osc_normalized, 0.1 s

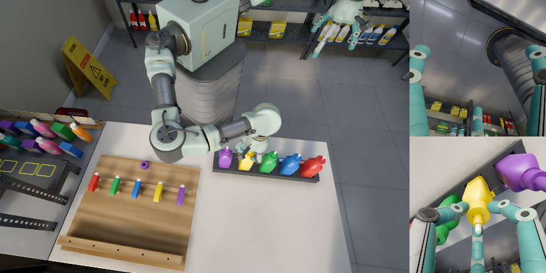R 479 -198 160, 0 0 -100, -89 46 0, 32, tips 0 -23 146, 21 13 146, -21 12 146. L 452 200 415, 0 0 -100, 0 -100 0, 142, tips 0 82 147, 71 -41 147, -71 -41 147. Base. Camera 581 -548 879, -34 34 -88, 72 69 -1

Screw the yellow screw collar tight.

[0.000, 0.000, 0.000, 0.000, 0.000, 0.000, 0.47, 0.000, -0.009, 0.000, 0.010, 0.009, 0.001, -0.011, 0.009, 0.001, 0.000, 0.000, 0.000, 0.000, 0.000, 0.000, -1.00, 0.000, 0.000, 0.000, 0.000, 0.000, 0.000, 0.000, 0.000, 0.000, 0.000, 0.000, 0.000]
